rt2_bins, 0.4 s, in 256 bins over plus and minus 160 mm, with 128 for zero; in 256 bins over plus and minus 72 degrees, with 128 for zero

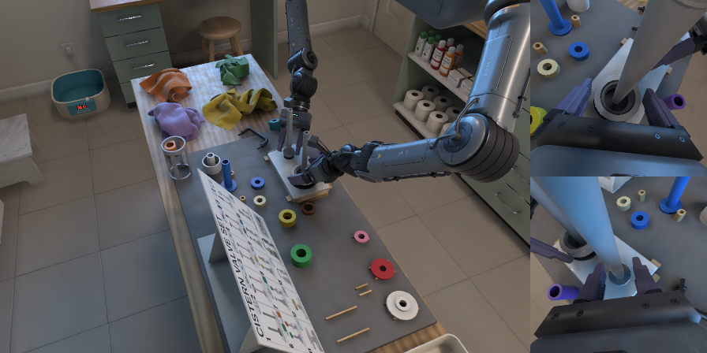R 372 -50 843, 47 57 -68, 78 -62 1, 47. L 370 56 847, 33 -65 -68, -89 -45 0, 88. Base. Camera 741 789 1697, -22 -65 -73, -94 35 -2

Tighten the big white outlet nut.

0 126 127 128 128 129 202 128 130 129 128 128 128 202 18 128 128 128
